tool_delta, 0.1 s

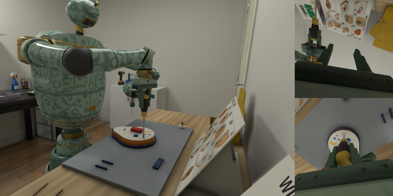R -5 177 747, 2 100 -1, -72 1 -69, 29. L 11 182 958, 59 5 -81, 81 0 59, 56. Base. Camera 1150, 1 19 98, 100 -4 0

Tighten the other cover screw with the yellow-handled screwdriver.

R499500501500500509490 L500500500 B500500500
